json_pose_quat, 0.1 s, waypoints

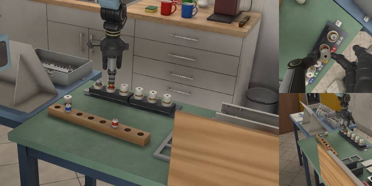R 855 62 100, 6 4 -100, 82 56 7, 27, tips 0 -26 175, 30 94 176, 0 24 177, -30 103 174. Camera -410 -792 742, 79 45 -43, 51 -86 5
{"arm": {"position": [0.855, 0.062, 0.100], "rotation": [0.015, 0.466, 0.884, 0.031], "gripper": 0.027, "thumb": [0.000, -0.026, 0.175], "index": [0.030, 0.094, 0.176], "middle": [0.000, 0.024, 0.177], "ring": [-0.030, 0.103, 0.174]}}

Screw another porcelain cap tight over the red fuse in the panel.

{"arm": {"position": [0.855, 0.063, 0.097], "rotation": [0.017, 0.462, 0.886, 0.035], "gripper": 0.013, "thumb": [0.000, -0.016, 0.172], "middle": [0.000, 0.009, 0.172], "ring": [-0.030, 0.107, 0.170]}}
